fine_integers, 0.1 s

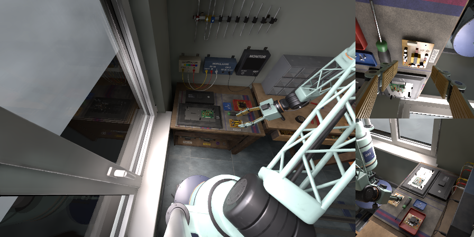R 597 -236 79, 0 64 -77, -100 1 0, 90. Camera 50 217 882, 54 5 -84, 9 -100 0
59696,-23591,7911,-18120,18213,6593,8991

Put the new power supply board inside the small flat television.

59742,-23091,5711,-18118,18215,6572,8991
